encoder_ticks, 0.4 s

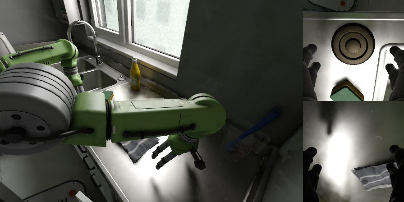R joints 9 26 28 29 163 101 -40, 610 -221 68, 2 25 -97, -100 4 -1, 126, tips 18 -72 147, 18 72 147, -18 72 147, -18 -72 147. L joints 19 -36 48 85 44 -124 -50, 330 281 63, -6 -2 -100, -27 96 0, 126, tips 18 72 147, 18 -72 146, -18 -72 146, -18 72 146. Torso joints 823. Camera 380 -439 513, 40 71 -59, 89 -46 5
2154,2346,2362,2373,3907,3192,1596,126,18,-72,147,18,72,147,-18,72,147,-18,-72,147,2260,1638,2590,3012,2543,633,1482,126,18,72,147,18,-72,146,-18,-72,146,-18,72,146,823

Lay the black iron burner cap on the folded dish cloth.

2154,2347,2361,2373,3907,3192,1596,126,18,-72,147,18,72,147,-18,72,147,-18,-72,147,2258,1642,2527,3018,2480,742,1426,109,18,63,148,18,-57,149,-18,-58,149,-18,57,149,823
